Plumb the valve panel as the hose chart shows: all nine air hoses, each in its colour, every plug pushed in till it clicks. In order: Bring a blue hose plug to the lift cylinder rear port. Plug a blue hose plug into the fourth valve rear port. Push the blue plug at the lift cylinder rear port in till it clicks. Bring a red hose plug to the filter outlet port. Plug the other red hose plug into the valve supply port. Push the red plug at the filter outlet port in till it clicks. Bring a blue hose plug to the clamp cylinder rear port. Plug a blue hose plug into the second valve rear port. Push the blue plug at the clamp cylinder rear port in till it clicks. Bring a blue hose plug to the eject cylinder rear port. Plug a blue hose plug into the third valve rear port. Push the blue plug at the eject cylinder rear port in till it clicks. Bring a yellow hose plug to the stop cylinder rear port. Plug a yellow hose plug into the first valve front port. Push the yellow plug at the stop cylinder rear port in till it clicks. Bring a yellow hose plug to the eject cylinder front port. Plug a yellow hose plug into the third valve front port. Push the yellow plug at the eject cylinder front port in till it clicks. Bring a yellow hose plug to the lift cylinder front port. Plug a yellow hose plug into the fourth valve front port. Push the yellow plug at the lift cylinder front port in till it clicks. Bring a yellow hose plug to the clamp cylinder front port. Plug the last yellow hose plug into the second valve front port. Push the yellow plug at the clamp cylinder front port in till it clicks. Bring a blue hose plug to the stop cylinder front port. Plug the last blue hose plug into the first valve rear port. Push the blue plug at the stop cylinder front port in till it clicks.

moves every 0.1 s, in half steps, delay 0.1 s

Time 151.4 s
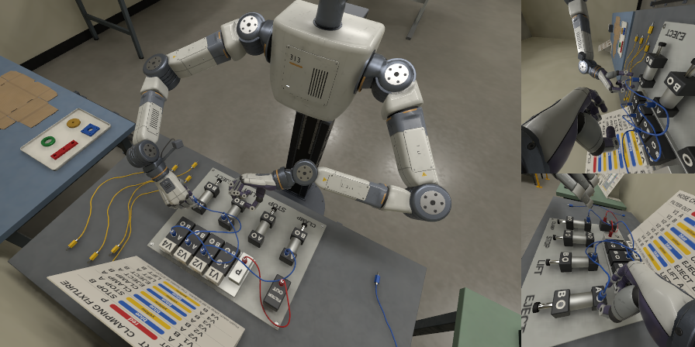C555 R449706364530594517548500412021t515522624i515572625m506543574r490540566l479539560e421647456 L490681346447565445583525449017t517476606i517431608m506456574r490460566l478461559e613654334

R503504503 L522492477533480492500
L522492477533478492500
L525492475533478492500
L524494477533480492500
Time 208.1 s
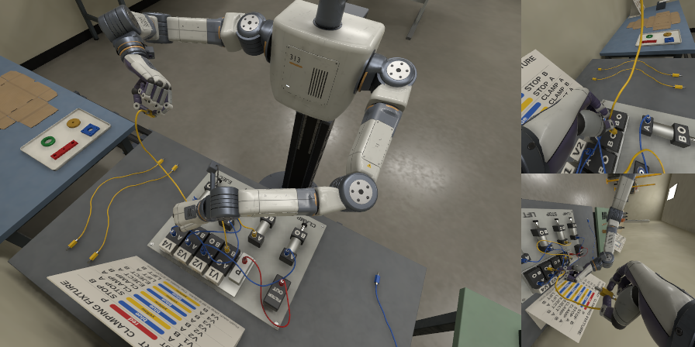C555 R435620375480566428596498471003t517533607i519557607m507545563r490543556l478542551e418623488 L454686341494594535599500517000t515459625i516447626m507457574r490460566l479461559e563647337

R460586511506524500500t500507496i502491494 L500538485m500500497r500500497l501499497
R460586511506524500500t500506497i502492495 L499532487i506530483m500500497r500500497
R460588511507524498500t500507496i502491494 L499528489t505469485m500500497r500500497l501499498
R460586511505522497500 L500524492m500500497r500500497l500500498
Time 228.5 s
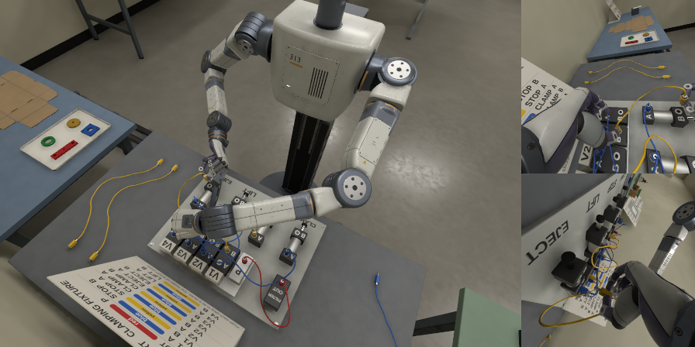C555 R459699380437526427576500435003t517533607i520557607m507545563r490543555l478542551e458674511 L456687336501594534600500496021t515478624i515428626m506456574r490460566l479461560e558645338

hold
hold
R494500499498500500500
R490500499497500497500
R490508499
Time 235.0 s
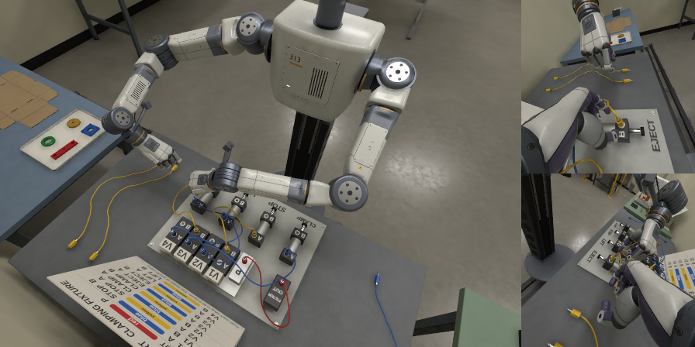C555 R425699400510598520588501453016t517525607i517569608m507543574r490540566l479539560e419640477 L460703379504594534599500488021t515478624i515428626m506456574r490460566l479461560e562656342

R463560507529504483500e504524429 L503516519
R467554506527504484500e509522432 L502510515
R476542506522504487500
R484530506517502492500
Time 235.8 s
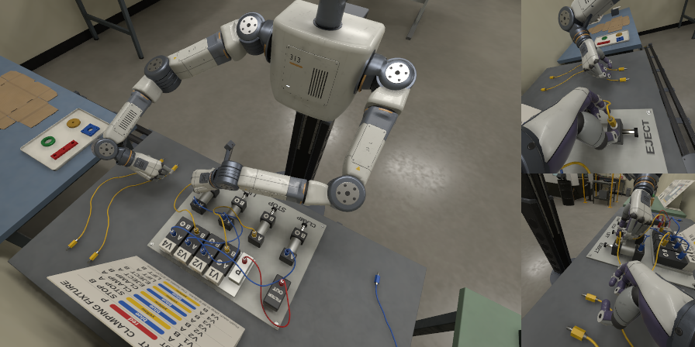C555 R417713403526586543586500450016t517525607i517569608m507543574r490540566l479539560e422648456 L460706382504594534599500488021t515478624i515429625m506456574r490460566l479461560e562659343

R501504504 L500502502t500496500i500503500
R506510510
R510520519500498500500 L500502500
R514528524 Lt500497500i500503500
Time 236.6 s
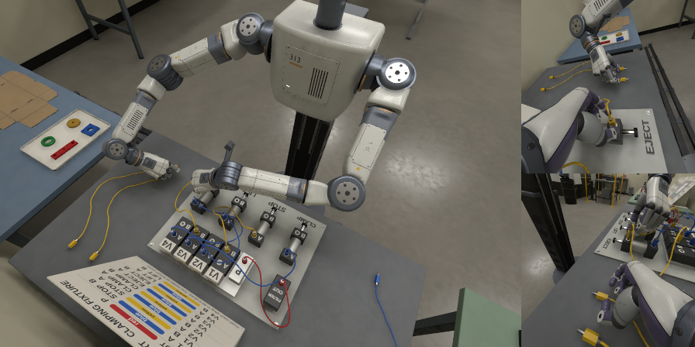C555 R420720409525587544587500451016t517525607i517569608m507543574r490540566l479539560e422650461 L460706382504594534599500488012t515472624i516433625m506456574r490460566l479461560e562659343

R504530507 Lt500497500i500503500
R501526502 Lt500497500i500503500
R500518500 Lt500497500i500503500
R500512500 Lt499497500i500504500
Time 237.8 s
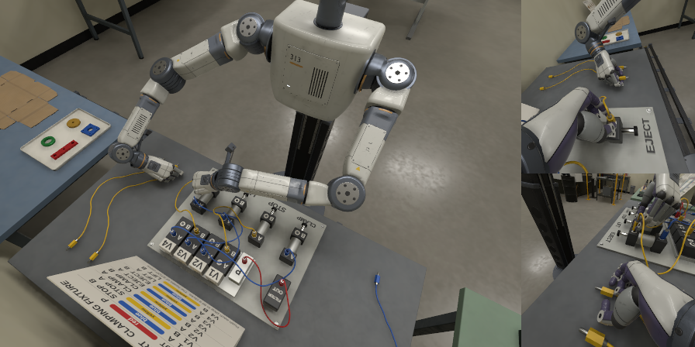C555 R421728411523587544588501452017t517525606i517569607m506544574r490540566l479539560e423653461 L460709382503594534599501488000t516463623i516440625m506456571r490460563l479461557e563660344

Rm501500500 Lm500500497r500500497l500500498
Lm500500497r500500497l500500498
L502514500
Ri500499500 L500508502m500500497r500499497l500499498
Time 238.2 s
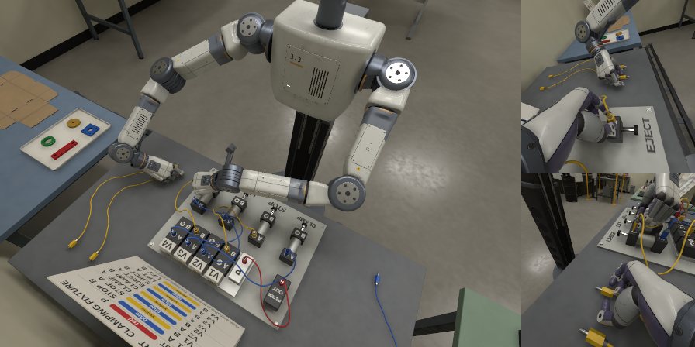C555 R421728411523587544588501452017t517525606i517569607m507544574r490540566l479539560e423653461 L460709382503594534599501488000t516462623i517440625m506456567r490460559l479460554e563660344

L500508502
Li505529486m500500497l500499498
hold
Ri500500501 Li505529486m500499498r500499499l500499499
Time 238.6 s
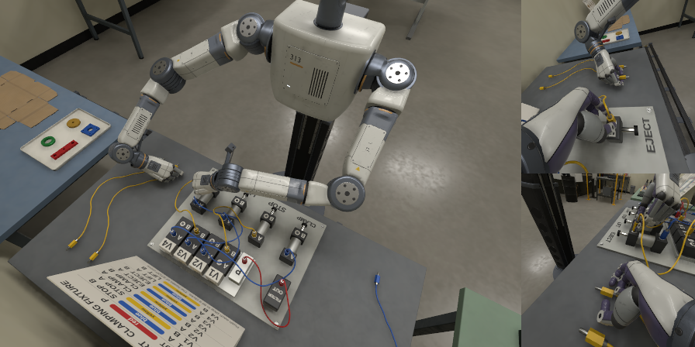C555 R421728411523587544588501452017t517525606i517569607m507544574r490540566l479539560e423653461 L460709382504594534599500488000t516463623i516441625m506456564r490459557l478459552e563660344

hold
L500506498
Ri500501500 L500502498r499498499
L501500496
hold
Ri499501500 L502504499
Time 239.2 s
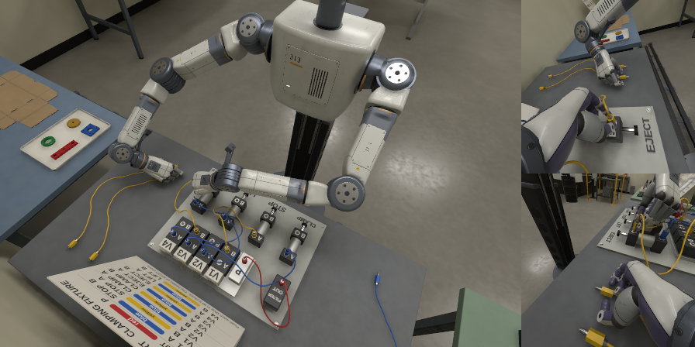C555 R421728411523587544588501452017t517525606i517569608m507544574r490540566l479539560e423653461 L460709382504594534599500488000t516463623i516440625m506455562r490457556l478458551e563660344

Rt500499501 L503510497
L503516497
L505520495
L505526495
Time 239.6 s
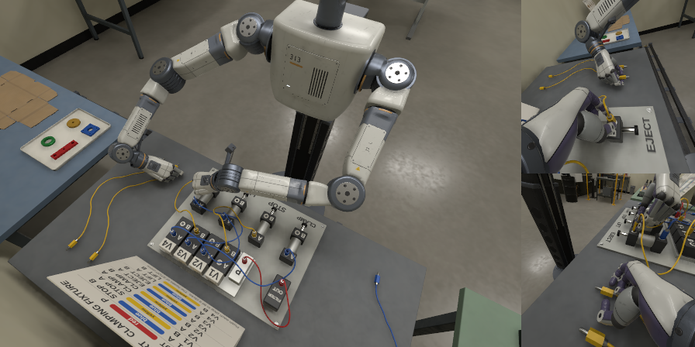C555 R421728411523587544588501452017t517525607i517569607m507544574r490540566l479539560e423653461 L460709382503594534599501488000t516463623i516440625m506455562r490457556l478458551e563660344

L507530496
Ri500499500 L507534496
L507538496
Rt499499500 L505534495
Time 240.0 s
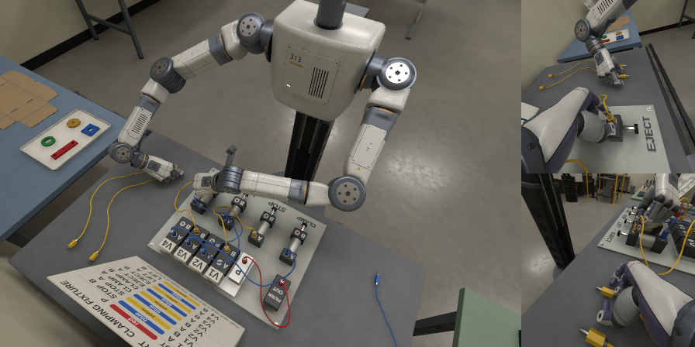C555 R421728411523587544588501452017t517525607i517570607m507544574r490540566l479539560e423653461 L461710382503594534599502488000t517463623i516440625m506455562r490457556l478458551e563661344

hold
R497504497500500498500 L505530497
L504520499
L502514499
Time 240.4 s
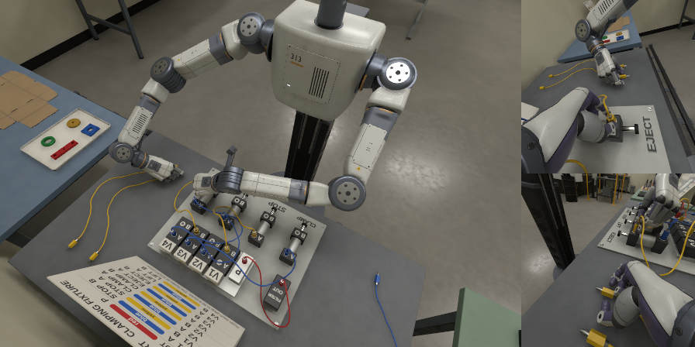C555 R422728411523587544588501452018t517524607i517569607m507544574r490540566l479539560e423653461 L461710382502594534599502488000t517463623i516441625m506455562r490457556l478458551e563661344

Rt499500500m499499501 L502514499
hold
Ri500501500
hold
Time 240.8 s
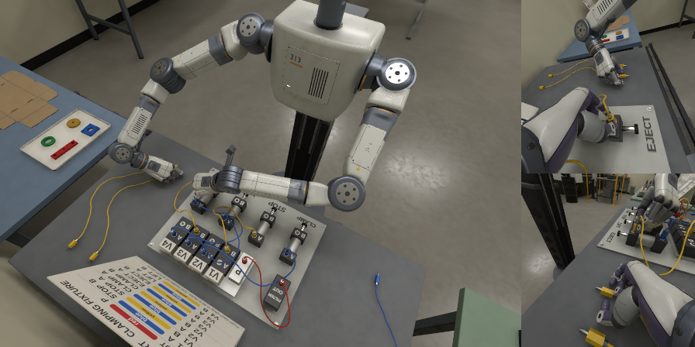C555 R421728411524587544588500452017t517524606i517569607m506543575r490540566l479539560e423653461 L461710382503594534599501488000t517463623i516440625m506455562r490457556l478458551e563661344

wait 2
Rt499505500i500496500 L502508499t502475489i505527488m500500501
Rt500505500 L502504499t500487495i502515494m500502503r500501502l501501502
Ri500495500 Lt499506500i500498499m500502509r500502506l501502505
Ri501495500 L503504497t498515501i499489500m500501506r500502509
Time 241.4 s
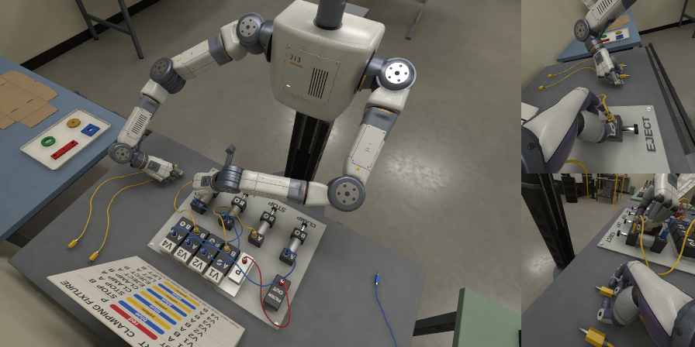C555 R421728411524587544588500452012t518528606i517566607m506543575r490540566l479539560e423653461 L461710382504594534599500488000t516463623i516440625m507456565r490458557l478459552e563661344

L501502494t498516501i499488501m500500504l500501503
Rt500502500i501495500 L501496490t498514501i499489501m500500502r500501504l500500502
Rt500503500i500495500 L498490485t499509501i500493501m500500502r500500502e498486491
L497478481t500503500i500498500m500500502r500500501l500500502
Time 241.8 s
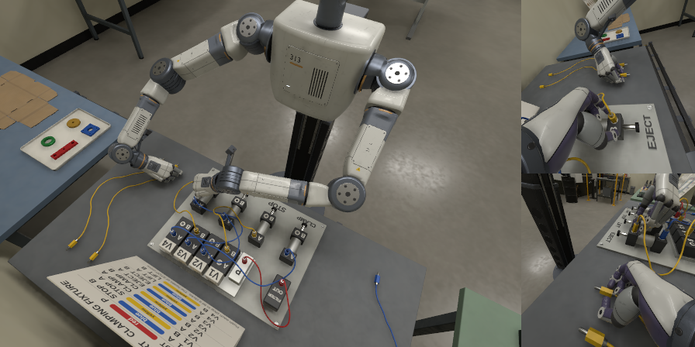C555 R421728411524587544588500452007t518530606i518561607m506543575r490540566l479539560e423653461 L461710380504594534599500488022t515479624i515427625m507457571r490460565l478461557e563661344

L497464479t500498500i500502500m500499503
Rt500507496i501492496m501501498r500500499l500500499 L497452479
R500498500t501516491i503484490m501500497r500500497l500500497 L496444483i500502500l501500501
R500492500t502519489i504482488m500500497 L497446487t500499500
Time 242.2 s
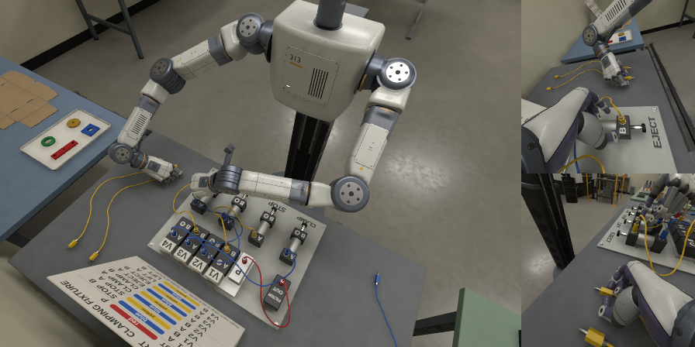C555 R421728411524587544588500452004t518532606i518559607m506543574r490540566l479539559e423653461 L461703377504594534599500488023t515479624i515427626m507456574r490459566l478461558e563657341

R498480500t502516492i503485491m500500497r500500497l501500497 L498456493
R494470499498500501500t501512494i501488494m500500497r500500497 L499468496
R487454495493500504500t501510495i502490495m500500497r500500497l501501498 L501484496
R478440490488500507500m500500497r500500497l500500498 L501494496
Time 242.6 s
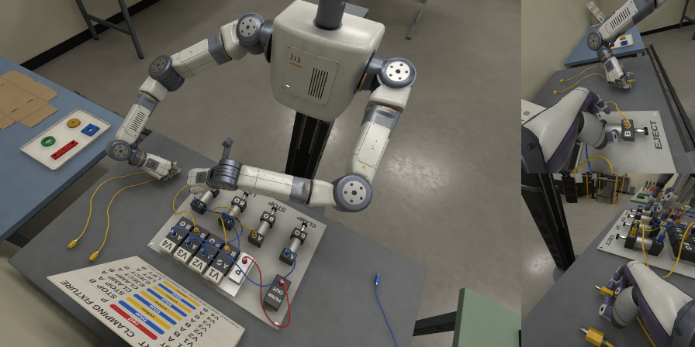C555 R420723411523587543588500452002t518534606i518558607m506543569r490540561l479539555e423652462 L460694374504594534599500488022t515479624i515428626m507456574r490459566l479461559e563652339

R465424485481502510500m500500497r500500497l500500498e482456530 L503498495500498500500
R453414482476502513500e482450530 L503496495500496500500
R446406478471502515500m500500497r500501498l500501498 L504494493498494500500
R446406478469502515500 L504494491498494500500
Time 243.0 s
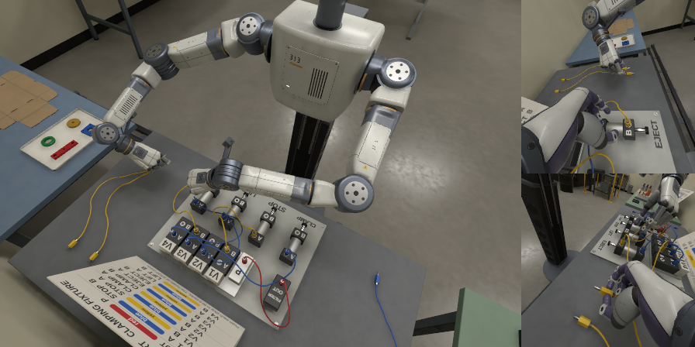C555 R412708407516594530587500451002t518534606i520558608m506543566r491540558l479540553e419644468 L461693373504594534600500490022t515479624i515428626m507456574r490459566l479461559e563652338

R444404477469502517500 L505494489499494498500
R442404475469502517500m500501499r499501499l500501499 L505492487500492498500
R443404471468500519500 L506490485499492498500
R446406470469502517500 L508490484499492498500
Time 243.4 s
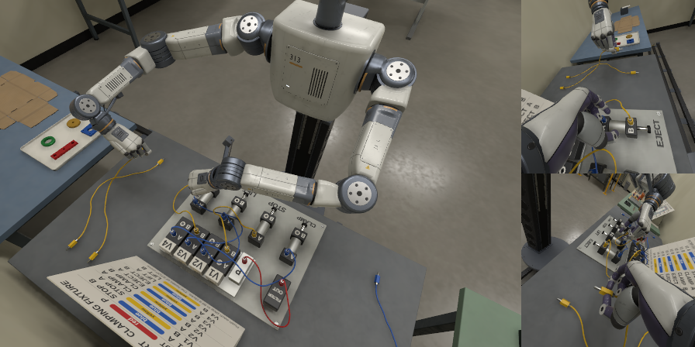C555 R400688401505600508587500450002t518534606i520558608m506544564r490541557l479541551e417636474 L462691371503594533600499495022t515479624i515428626m507456574r490459566l479461559e565651337

R448406468469502517500m500501499r500501499 L508488484499490498500
R449406466466502518500e495472503 L509486480498488500500
R451406465466502520500e494474499 L510486478498488500500
R452406463466502518500e497478495 L512484478499488498500
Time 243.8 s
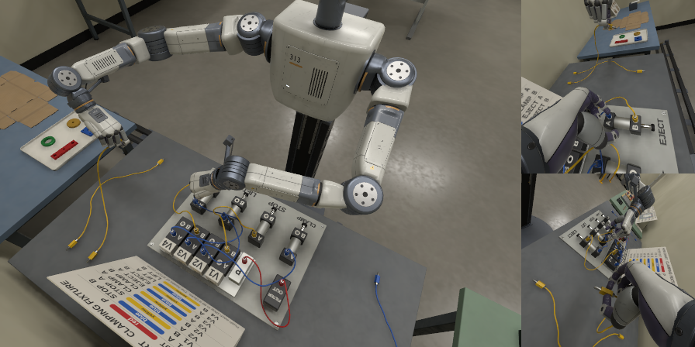C555 R389669393492599485586499449003t518534606i520558608m506545563r490542556l478542551e416630475 L463689367501595532600498503022t515479624i515428626m507456574r490459566l479461559e567649335

R459412459466500518500e497484489 L512486478499486498500
R466414454466500518500e497482489 L512484478499486498500
R483418446466502518500t501511494i501488493r500501500 L511486480498488500500
R497422439466502518500t502510495i501489494 L512484478500488500500e515484489
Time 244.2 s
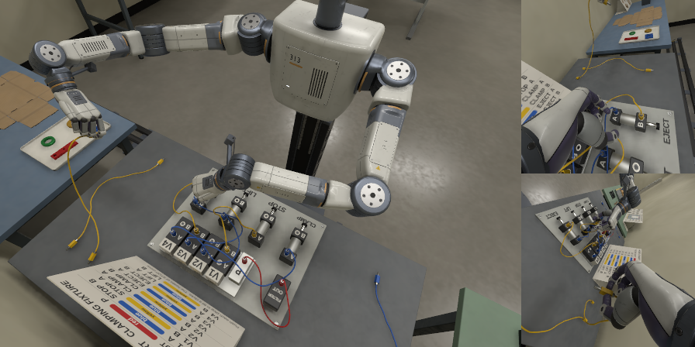C555 R381650384480591463586498449003t518534606i520558608m506545563r490542556l478542551e416626473 L466685363500595531599496512022t515479624i515428626m507456574r490459566l479461559e570647333

R513426431468502519500t502511494i502488493 L513484481500488500500
R523430427469502517500t501510495i502490494 L514484479500488500500
R526434428471502515500 L514486479500488500500
R525436436474502514500t501511494i497489493 L512484478500488500500
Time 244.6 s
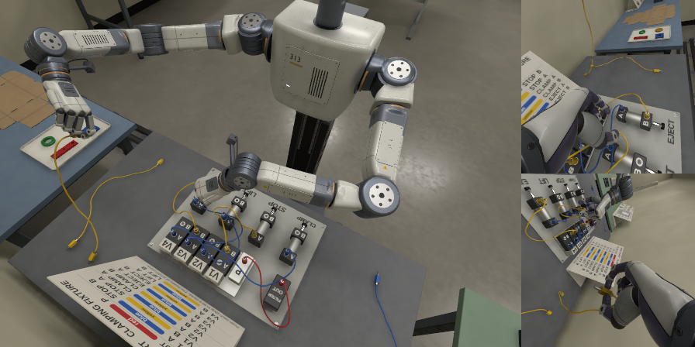C555 R382636371470579446585497448002t519534606i524557608m506545563r490543556l478542551e415625470 L468683359497595531598496519022t515479624i515428626m507456574r490459566l479461559e574645331

R518438453479500511500 L514484479500488500500
R513442466483500508500t502510495i501490494 L513484481500488502500
R506444483 L513484481501488502500
R504442493495500503500 L513484481501488502500
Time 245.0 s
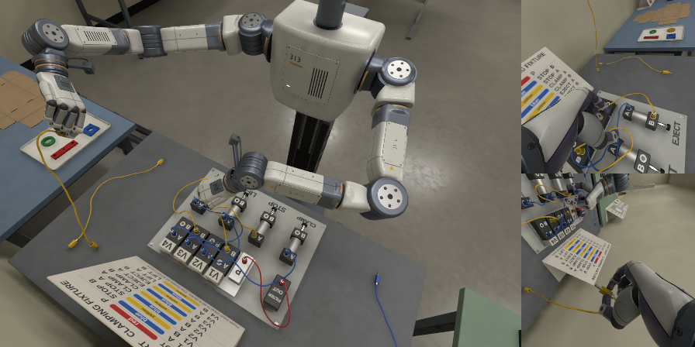C555 R386622360463566435585496448003t519534606i519558608m506545563r490543556l478542551e415624466 L471679354494595530596497529022t515479624i515428626m507456574r490459566l479461559e578643330

R500436500498498501500 L515484481501488502500
R500428502500496500500 L515484481501488502500
R500416500500492500500 L513484481501488502500
R506408501500490502500e505448458 L513486481500490502500
